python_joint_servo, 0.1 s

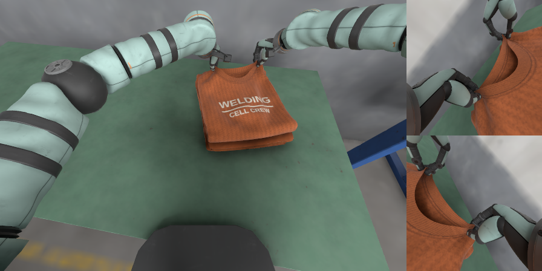R joints 114 54 -116 68 116 -28 24, 728 -206 116, 11 5 -99, 94 32 12, 0, tips 13 36 102, 17 47 105, 4 46 103. L joints 99 24 -70 58 76 -67 63, 703 -38 115, 10 -3 -99, -95 30 -10, 0, tips 13 -38 102, 17 -48 105, 4 -45 103. Torso joints 169. Base. Head 0 45. Camera 189 -1 469, 53 0 -85, 0 -100 0
right.servo_j([1.987, 0.936, -2.025, 1.192, 2.032, -0.496, 0.421])
right.gripper.move(0.000)
right.move_thumb(0.013, 0.036, 0.102)
right.move_index(0.017, 0.047, 0.105)
right.move_middle(0.004, 0.046, 0.103)
left.servo_j([1.721, 0.417, -1.224, 1.015, 1.325, -1.176, 1.107])
left.gripper.move(0.000)
left.move_thumb(0.013, -0.038, 0.102)
left.move_index(0.017, -0.048, 0.105)
left.move_middle(0.004, -0.045, 0.103)
torso.move(0.169)
base.move(0.000, 0.000, 0.000)
head.move(0.001, 0.786)

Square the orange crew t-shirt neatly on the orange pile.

right.servo_j([1.975, 0.910, -2.007, 1.144, 2.060, -0.533, 0.408])
right.move_thumb(0.015, 0.046, 0.098)
right.move_index(0.017, 0.038, 0.102)
right.move_middle(0.004, 0.045, 0.103)
left.servo_j([1.724, 0.405, -1.219, 0.980, 1.332, -1.166, 1.077])
left.move_thumb(0.014, -0.047, 0.099)
left.move_index(0.017, -0.038, 0.101)
head.move(0.001, 0.784)
